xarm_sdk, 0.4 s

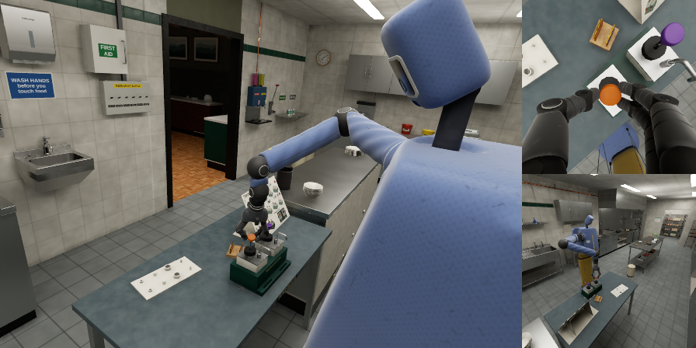R 712 -281 233, 24 -17 -96, -57 -82 0, 27, tips 0 -25 176, 15 24 178, -15 25 178. Base. Camera -23 534 921, 62 -71 -34, -73 -68 8
arm.set_servo_cartesian([711.9, -281.1, 233.5, 179.9, -16.8, -34.9])
arm.set_gripper_position(152)
arm.move_thumb(0.0, -25.4, 176.2)
arm.move_index(15.2, 23.9, 178.0)
arm.move_middle(-15.2, 24.5, 177.9)
base.move(0.0, 0.0, 0.0)

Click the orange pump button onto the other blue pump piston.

arm.set_servo_cartesian([714.4, -284.2, 230.3, 179.8, -17.2, -35.0])
arm.set_gripper_position(70)
arm.move_thumb(0.0, -10.7, 171.2)
arm.move_index(15.2, 11.1, 174.1)
arm.move_middle(-15.2, 13.8, 174.8)
base.move(0.0, 0.1, 0.0)
